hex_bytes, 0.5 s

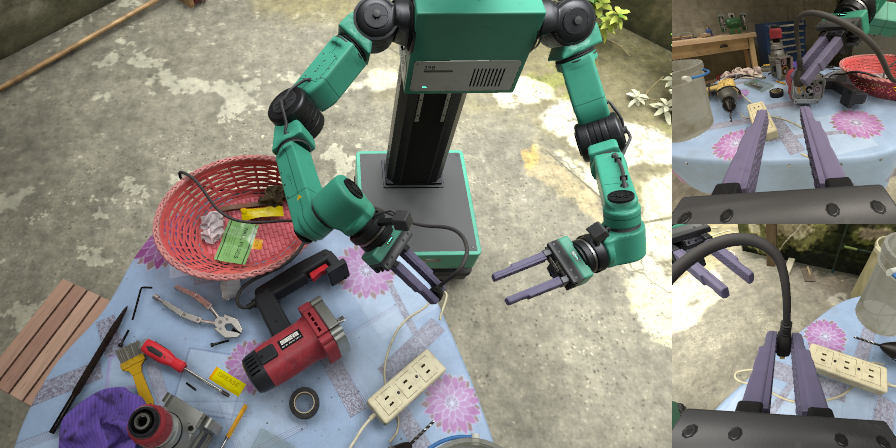R 170 783 335, 71 53 -46, -54 0 -84, 15. L 296 788 346, -93 12 -34, -34 -1 94, 35. Camera 936, 0 86 51, 100 0 0

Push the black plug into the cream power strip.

751B68ACD5557DD980FFF75665F7E19987C07D78F9
